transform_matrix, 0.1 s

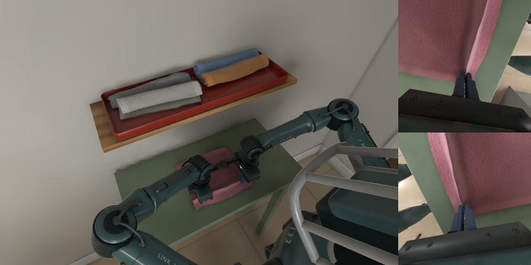R 405 -37 29, 2 0 -100, 100 -3 2, 4. L 412 146 28, 2 0 -100, -100 4 -2, 4. Base. Camera 53 316 836, 60 -29 -75, -44 -90 -1
right matrix: 0.030 0.999 0.018 0.405 1.000 -0.030 -0.002 -0.037 -0.002 0.018 -1.000 0.029; gripper: 0.004
left matrix: -0.039 -0.999 0.020 0.412 -0.999 0.039 0.000 0.146 -0.001 -0.020 -1.000 0.028; gripper: 0.004
base: 0.000 0.000 0.000

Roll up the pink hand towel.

right matrix: 0.030 0.998 0.054 0.400 1.000 -0.030 -0.006 -0.037 -0.005 0.054 -0.999 0.055
left matrix: -0.039 -0.998 0.046 0.403 -0.999 0.039 0.004 0.146 -0.006 -0.046 -0.999 0.053
